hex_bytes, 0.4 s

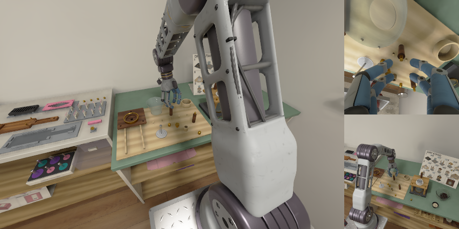R 4 404 533, 19 97 -17, 67 0 74, 36, tips 18 -26 147, 18 26 146, -18 26 147, -18 -26 147. Head -18 43. Camera 1313, 0 68 74, 100 0 0

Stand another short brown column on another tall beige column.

8658029938047F77FFB6E800800800800800800800800800800800800800800
